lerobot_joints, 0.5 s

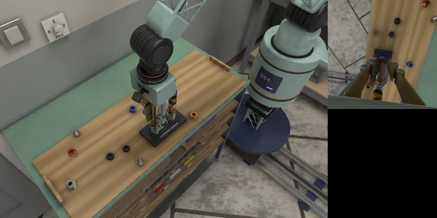R joints 9 38 99 0 44 -10, 810 -122 105, 0 0 -100, 2 -100 0, 42. Torso joints 86. Camera 1145 269 858, -42 -43 -80, -72 69 0
{"j1.pos": 8.8, "j2.pos": 37.6, "j3.pos": 98.6, "j4.pos": -0.4, "j5.pos": 44.0, "j6.pos": -9.8, "grip.pos": 24, "t1.pos": 85.6}

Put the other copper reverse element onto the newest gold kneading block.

{"j1.pos": 8.7, "j2.pos": 39.8, "j3.pos": 92.9, "j4.pos": -0.2, "j5.pos": 47.6, "j6.pos": -10.2, "grip.pos": 24, "t1.pos": 85.6}
